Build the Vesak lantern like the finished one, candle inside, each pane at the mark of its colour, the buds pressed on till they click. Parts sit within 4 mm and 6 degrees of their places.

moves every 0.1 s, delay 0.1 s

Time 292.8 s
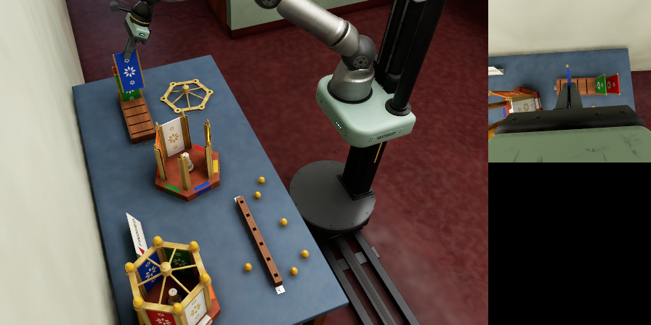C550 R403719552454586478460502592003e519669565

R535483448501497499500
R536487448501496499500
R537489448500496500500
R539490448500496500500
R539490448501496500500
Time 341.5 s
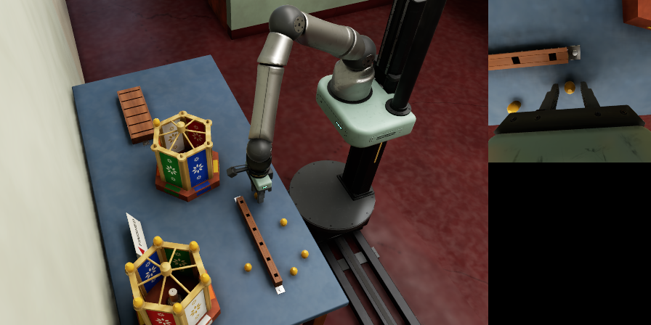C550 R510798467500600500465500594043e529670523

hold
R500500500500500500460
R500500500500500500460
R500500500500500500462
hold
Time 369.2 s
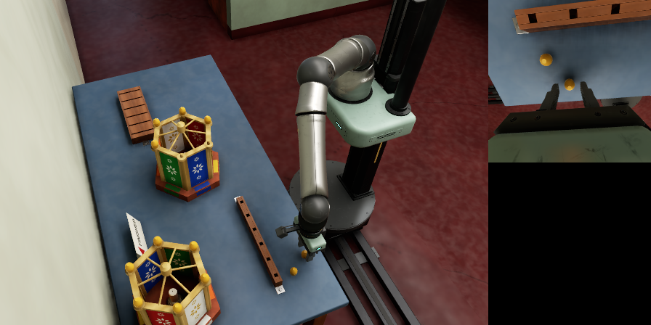C550 R544796412500600500465500594042e548690488

R500506499
hold
R500500500
R500500501500500500460
R500500500500500500460
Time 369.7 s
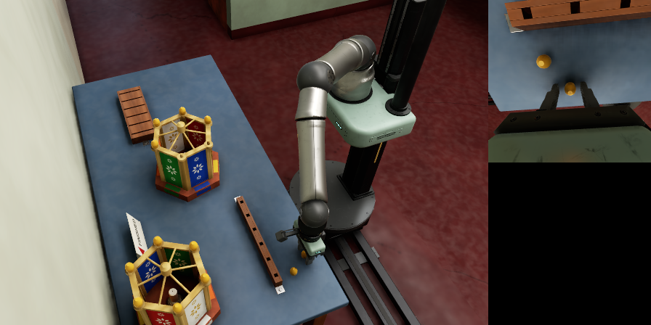C550 R544799412500600500465500594042e548691488

R500500500500500500462
R500500500
hold
hold
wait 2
R499491501
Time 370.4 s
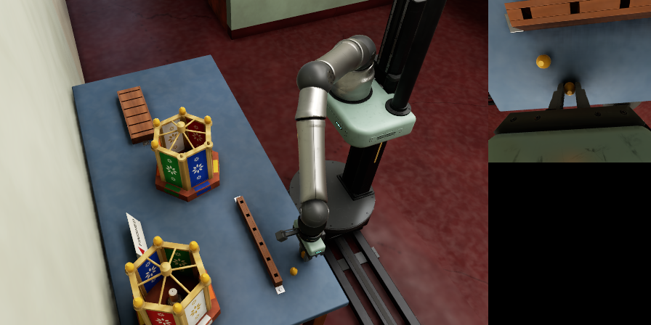C550 R544799412500600500465500594020e548691488

R496480502
R485467507
R473459514
R461458520
R454463525e480480530
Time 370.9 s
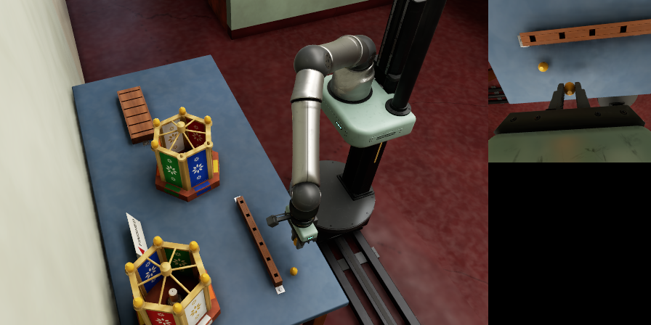C550 R533781417500600500465500594020e544679497

R451467527500501500500e479483531
R449469529
R449471530
R448473531501501500500
R448474531
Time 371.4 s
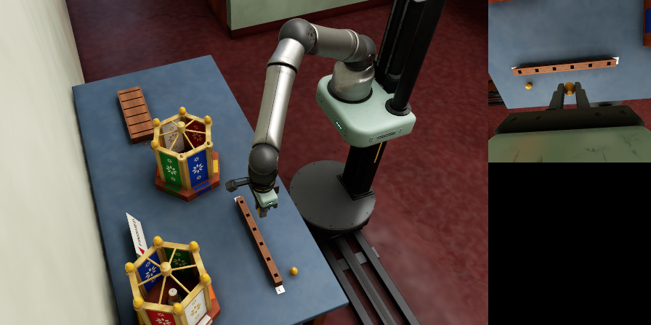C550 R505763434500600500466500594020e534672513

R448475532500501500500
R448476533
R448476533
R448477533e485506519
R449478534500501500500e484509517
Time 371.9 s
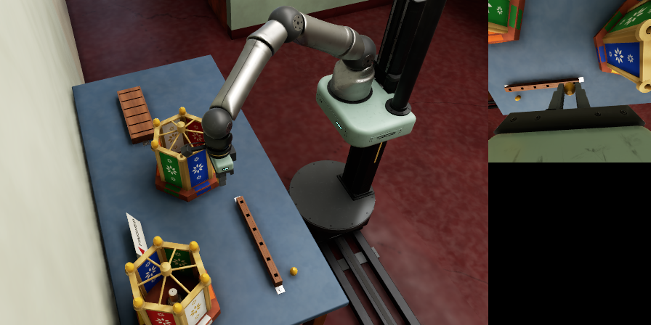C550 R476750452500600500467500594020e527671525

R450480535e486510514
R453483533e487513510
R461489528e488514506
R471497521e490514503
R483505512
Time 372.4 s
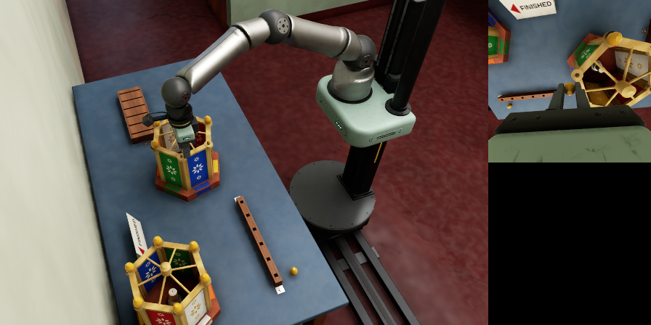C550 R454742468500600499468501595020e521677530

R494510505
R499507501
hold
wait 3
R500501499
R500503499
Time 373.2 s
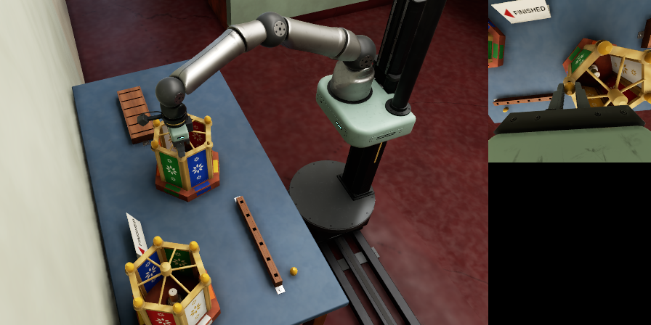C550 R451745470500600499468501595020e519680531

R500505499
R500506500
R500506500
R500505500
R500505500
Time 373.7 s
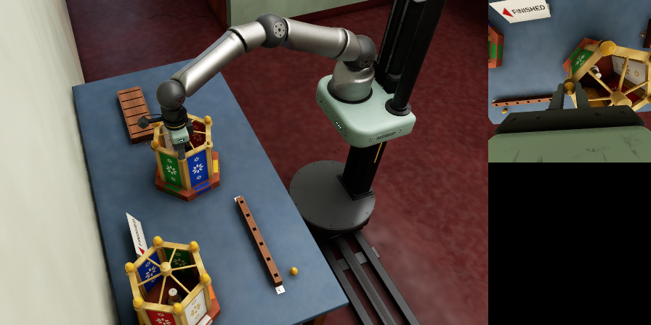C550 R451747470500600499468501595020e518680531

R500505500
R500505500
R500507500
R500508500501500500500
hold
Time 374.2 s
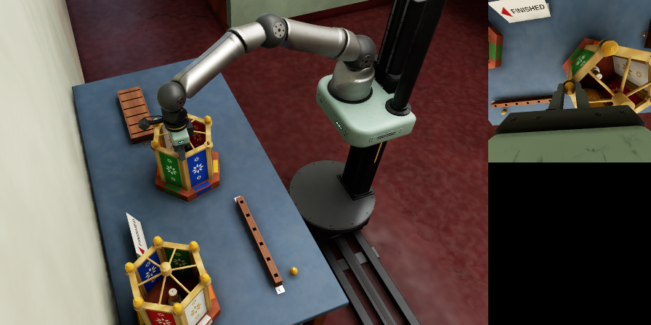C550 R452749470500600499468501595020e518681531

hold
hold
R500504500
R500501500500500500514
hold
R500500500
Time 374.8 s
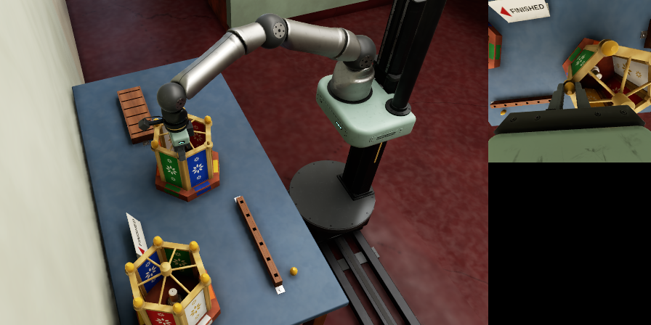C550 R452749470500600500468500595035e518681531

R500499500
hold
hold
R500491500
R500482500
R503475498
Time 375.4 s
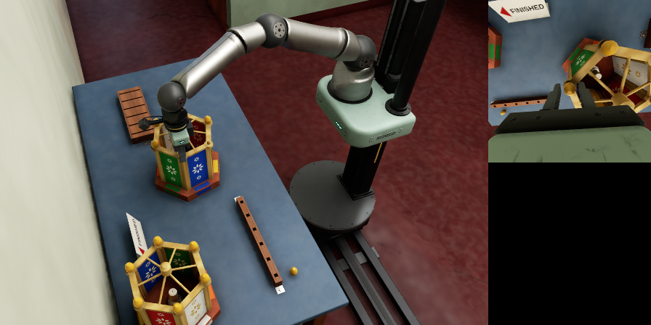C550 R451746470500600500468500595034e519679530

R507475494500500500508
R519484486
R532499477
R541511469
R545519466e510491490
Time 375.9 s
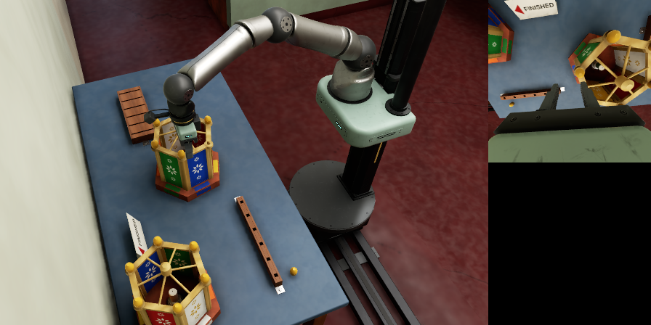C550 R462740462499600500468500595042e525672527

R546523464
R546524464
R546524463500499499500
R545524463
R544524462
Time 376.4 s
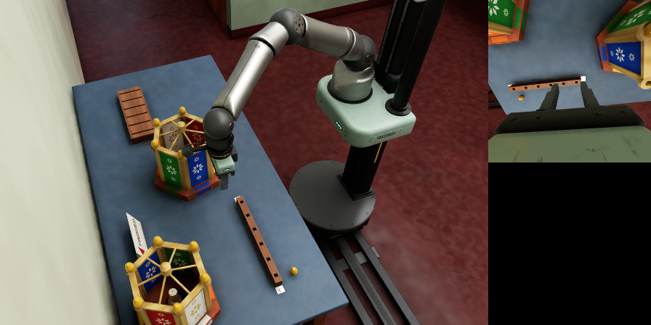C550 R485751444500600500468500595042e530671520

R545523461500499500500
R544523461e512515472
R544523461e513517472
R544523461500499500500e516520470
R543524460
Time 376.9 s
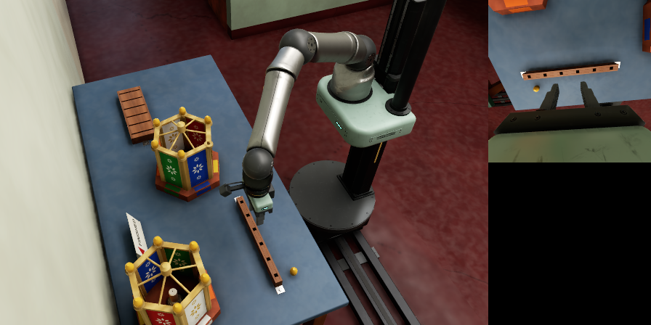C550 R512765420500600500466500594042e539681500

R542526461
R539528463499499500500
R532530469
R522531477
R512525487
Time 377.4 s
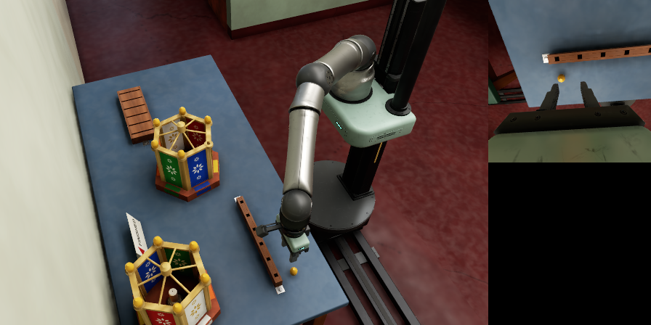C550 R533781400500600500465500594042e550697484

R505517495
R501508499
hold
hold
hold
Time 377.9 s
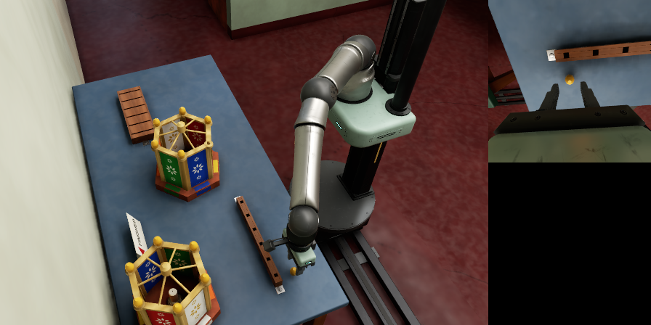C550 R535787398500600500465500594042e551701483

hold
R499507500
R499514500
R500520500
R500521500
R499519500
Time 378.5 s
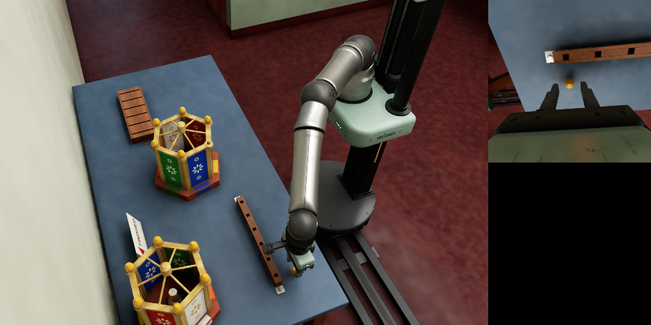C550 R535793398500600500465500594042e551704482

R499512500
R500506500
hold
hold
R501500500500500500460
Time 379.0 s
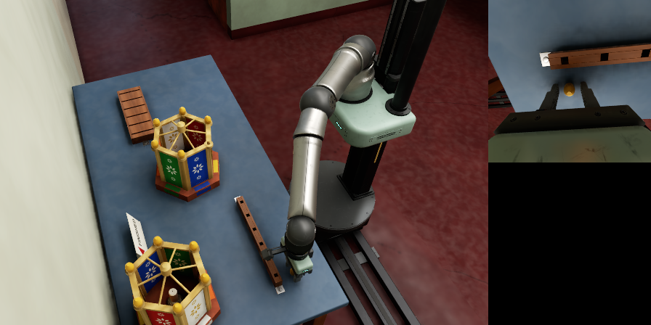C550 R534799398500600500465500594042e551708481

R501500500500500500460
R500500500500500500460
hold
hold
hold
R499491501
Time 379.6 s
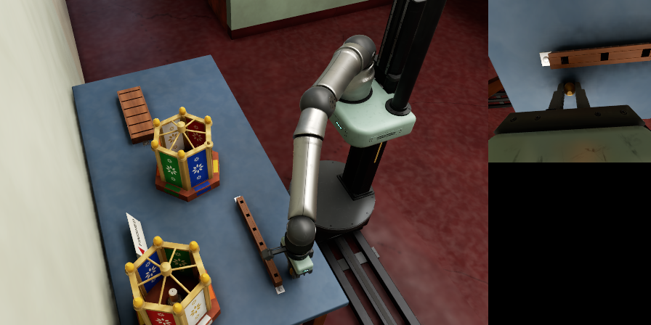C550 R535799398500600500465500594020e551707481

R497481503
R489468512
R479461522e482464522
R471460532e477461530
R466464539501501500500e478461534
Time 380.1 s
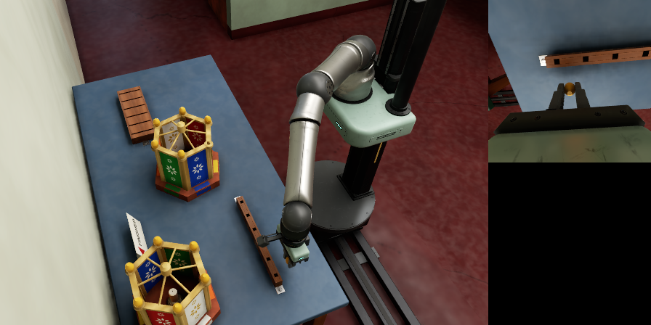C550 R530786403500600499465500594020e547696487

R464467543e479463537
R464471545e481467538
R463473546e484471538
R464473546500501500500e486474538
R464474547
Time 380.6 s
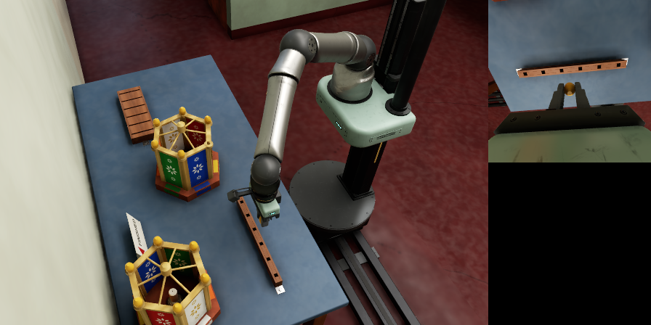C550 R508767430499600500466500594020e534673512

R464474547
R465474547501501499500
R466475548
R465475549
R466476549e496486535
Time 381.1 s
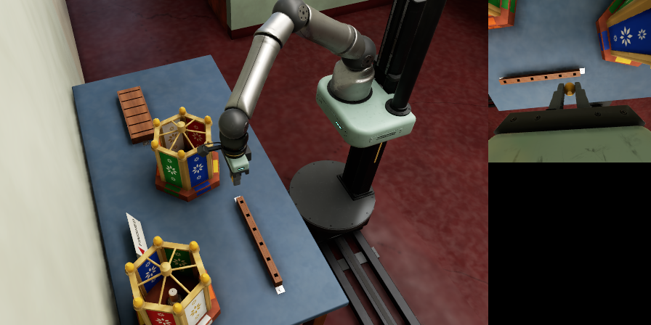C550 R489752456500600500468500595020e531662532

R467477548e497488533
R470480546500501500500e499490529
R476487538e499494523
R483496528e498498516
R491505515
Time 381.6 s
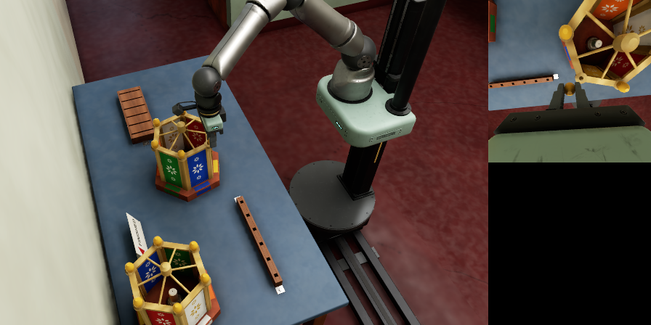C550 R474742479500600500468501595020e530658545

R497510505
R499508501
hold
hold
hold
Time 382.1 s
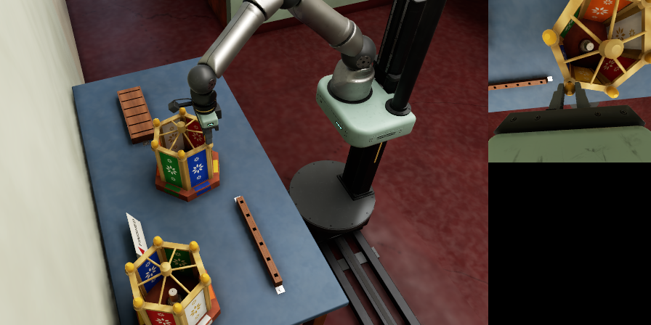C550 R471745483500600500468500595020e529658547

hold
R500501500
R500503500
R501505500
R501506500
R500506500
R499505500
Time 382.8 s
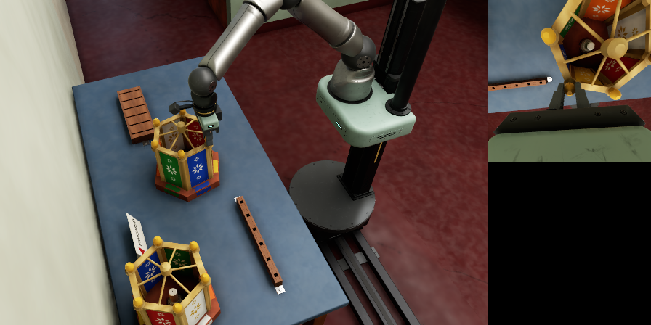C550 R471748483500600500468500595020e529659547

R500505500
R500505500
R500506500
R500507501
R500508500
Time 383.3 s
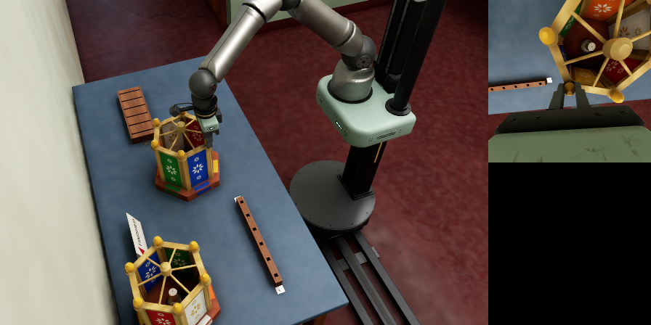C550 R471749483500600500468500595020e528659546

hold
R500508501501500500500
hold
hold
R500504501
R500501501500500499513
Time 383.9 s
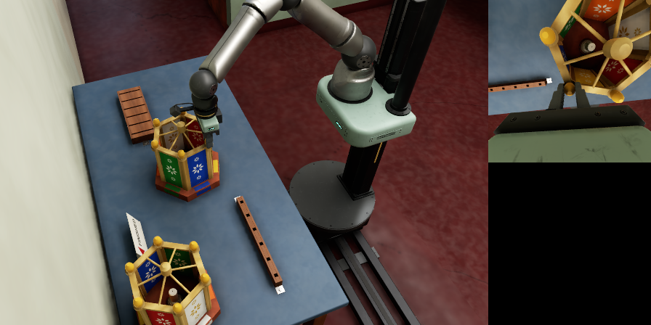C550 R471749483499600500468500595021e529659546

R500500500
R500500500
hold
hold
hold
R500490500
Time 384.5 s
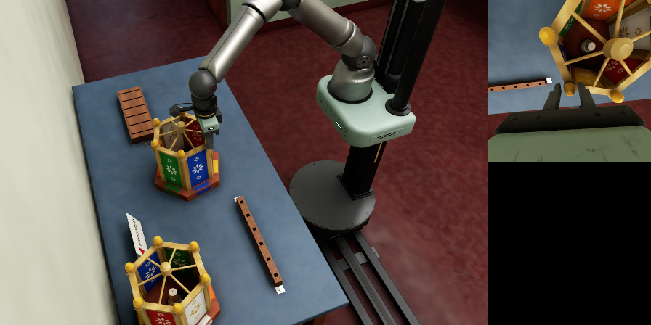C550 R471749483500600500468500595034e528659546

R501479501
R509466505
R519458512
R533459521e535467522
R544467528e545463526
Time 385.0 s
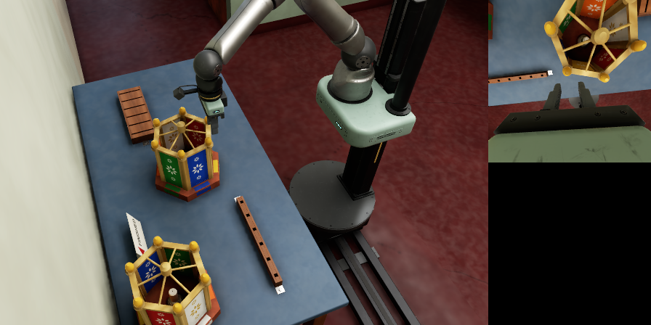C550 R480731489500600500468500595034e540648552

R546476529e549466522
R542484526e546473516
R529494518
R516501511
R506503504
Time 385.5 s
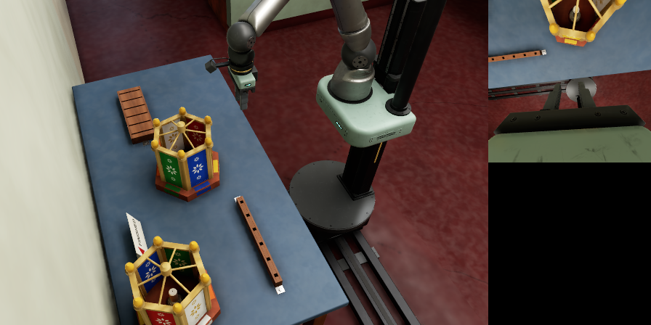C550 R498724500500600500468500595034e559636559

R502501501
hold
hold
hold
hold
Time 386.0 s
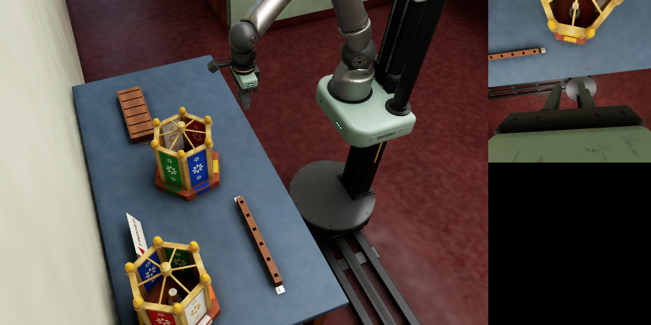C550 R499724500500600500468500595034e561635560

hold
hold
hold
hold
hold
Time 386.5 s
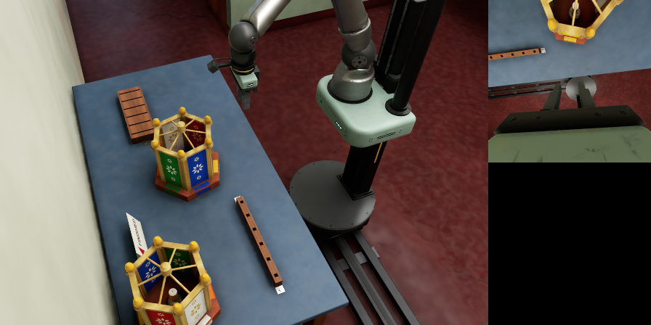C550 R499724500500600500468500595034e560635560

done
